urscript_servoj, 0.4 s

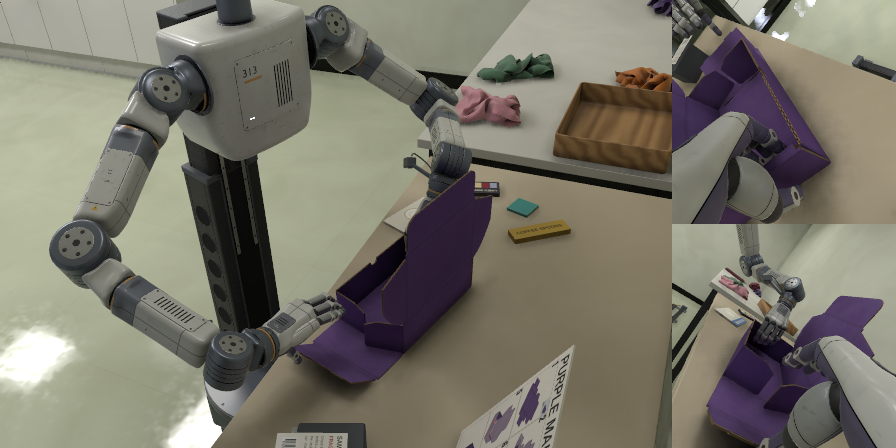R joints 40 56 -56 75 143 -75 -102, 484 -247 99, -3 58 -81, -3 81 58, 96, tips 15 -10 123, 20 100 126, 4 105 125, -13 105 122, -28 103 103. L joints 34 42 -52 106 71 -69 -44, 446 123 39, 3 9 -100, -3 100 9, 21, tips 16 -26 124, 20 -64 126, 5 -60 125, -12 -59 121, -29 -60 110. Torso joints 721. Base. Camera 1185 -813 964, -60 56 -57, 71 70 -7
servoj([0.6927, 0.9819, -0.9728, 1.3104, 2.4961, -1.3111, -1.7759]) # right
rq_move(0) # right
set_thumb([0.015, -0.010, 0.123]) # right
set_index([0.020, 0.100, 0.126]) # right
set_middle([0.004, 0.105, 0.125]) # right
set_ring([-0.013, 0.105, 0.122]) # right
set_little([-0.028, 0.103, 0.103]) # right
servoj([0.5909, 0.7282, -0.9038, 1.8458, 1.2462, -1.2098, -0.7602]) # left
rq_move(199) # left
set_thumb([0.016, -0.026, 0.124]) # left
set_index([0.020, -0.064, 0.126]) # left
set_middle([0.005, -0.060, 0.125]) # left
set_ring([-0.012, -0.059, 0.121]) # left
set_little([-0.029, -0.060, 0.110]) # left
set_torso([0.721])
set_base([0.000, 0.000, 0.0000])

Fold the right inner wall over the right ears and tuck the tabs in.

servoj([0.6190, 0.7940, -0.9100, 1.0420, 2.5287, -1.4511, -1.9409]) # right
set_index([0.021, 0.103, 0.125]) # right
set_middle([0.004, 0.103, 0.125]) # right
set_ring([-0.013, 0.103, 0.122]) # right
servoj([0.5503, 0.7045, -0.9238, 1.7476, 1.2339, -1.1459, -0.8452]) # left
rq_move(0) # left
set_thumb([0.016, 0.012, 0.123]) # left
set_index([0.021, -0.107, 0.124]) # left
set_middle([0.004, -0.104, 0.126]) # left
set_ring([-0.012, -0.105, 0.122]) # left
set_little([-0.028, -0.100, 0.104]) # left
